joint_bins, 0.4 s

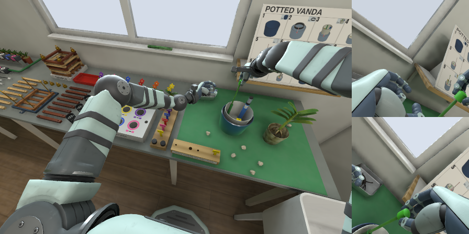R joints 135 6 27 75 27 -15 -10, 675 -131 1067, 10 3 -99, 99 -2 10, 3, tips 12 31 104, 20 51 106, 4 43 104, -9 36 46. L joints 103 11 29 75 -39 25 31, 671 -38 1015, 22 -97 -5, -97 -22 4, 13, tips 14 -21 91, 14 -58 92, 5 -37 62, -8 -34 55. Torso joints 717. Base. Head 15 51. Camera 129 19 1444, 60 16 -78, 25 -97 0

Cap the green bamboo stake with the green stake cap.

127 129 128 131 127 133 129 0 128 128 128 128 128 128 128 128 128 128 128 128 128 128 128 128 128 128 128 43 128 128 128 128 128 128 128 128 128 128 128 128 128 128 128 128 128 128
